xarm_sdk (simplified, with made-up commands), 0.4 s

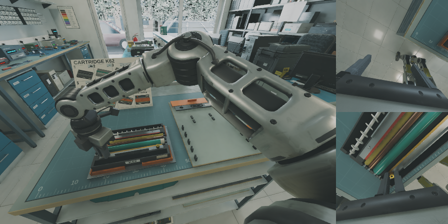R 436 63 62, 0 0 -100, -72 -69 0, 13. L 333 391 220, 0 0 -100, 0 -100 0, 110. Base. Head -25 37. Camera 118 -37 428, 72 -34 -60, -42 -91 0
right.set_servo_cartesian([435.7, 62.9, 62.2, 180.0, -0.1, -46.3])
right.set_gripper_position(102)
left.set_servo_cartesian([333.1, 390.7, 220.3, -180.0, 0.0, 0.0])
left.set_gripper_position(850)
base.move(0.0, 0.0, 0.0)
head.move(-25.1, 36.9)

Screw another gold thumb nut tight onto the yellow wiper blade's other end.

right.set_servo_cartesian([436.6, 62.5, 62.2, 180.3, -0.2, -90.8])
right.set_gripper_position(71)
left.set_servo_cartesian([333.5, 390.6, 220.2, -180.0, 0.0, 0.0])
